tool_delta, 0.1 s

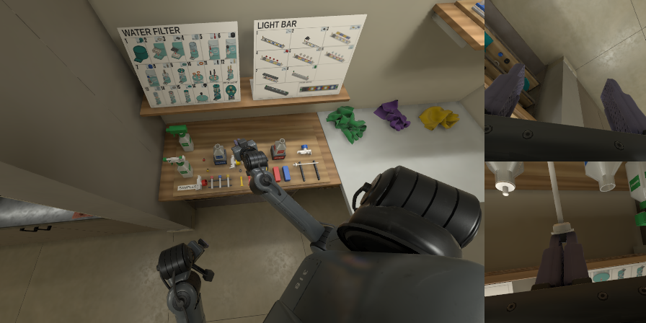R -20 692 423, -32 59 74, -91 3 -42, 7. L -173 738 -34, 0 100 0, -64 0 -77, 94. Base. Head -50 65. Camera 1815, 0 90 43, 100 0 0

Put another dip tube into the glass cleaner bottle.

R451538511496483501493 L500500500500500500500 B500500500
